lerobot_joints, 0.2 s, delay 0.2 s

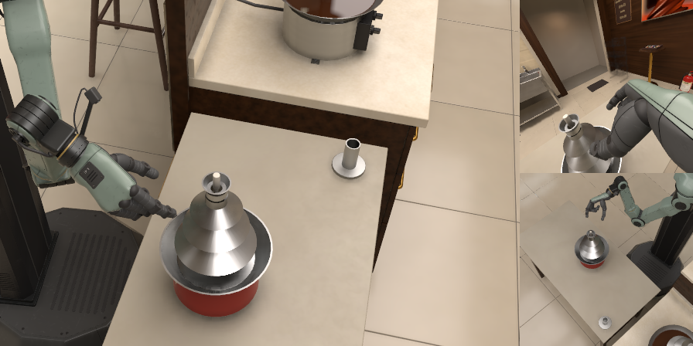R joints 71 27 131 45 -109 42, 423 -382 384, 64 35 -69, 48 -88 0, 54, tips 20 6 149, 20 106 150, 8 52 89, -13 48 80. Torso joints 658. Camera 631 -1230 1464, -2 65 -76, 100 8 5
{"j1.pos": 70.6, "j2.pos": 26.7, "j3.pos": 131.1, "j4.pos": 44.9, "j5.pos": -108.6, "j6.pos": 41.6, "grip.pos": 47, "thumb_x.pos": 19.9, "thumb_y.pos": 5.9, "thumb_z.pos": 148.7, "index_x.pos": 19.6, "index_y.pos": 105.5, "index_z.pos": 150.4, "middle_x.pos": 8.1, "middle_y.pos": 52.1, "middle_z.pos": 89.0, "ring_x.pos": -13.3, "ring_y.pos": 48.5, "ring_z.pos": 79.5, "t1.pos": 657.9}

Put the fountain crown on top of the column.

{"j1.pos": 73.1, "j2.pos": 28.3, "j3.pos": 130.7, "j4.pos": 47.3, "j5.pos": -110.2, "j6.pos": 41.9, "grip.pos": 47, "thumb_x.pos": 19.9, "thumb_y.pos": 5.2, "thumb_z.pos": 148.6, "index_x.pos": 19.7, "index_y.pos": 105.8, "index_z.pos": 150.4, "middle_x.pos": 8.1, "middle_y.pos": 52.2, "middle_z.pos": 89.2, "ring_x.pos": -13.3, "ring_y.pos": 48.5, "ring_z.pos": 79.6, "t1.pos": 657.8}
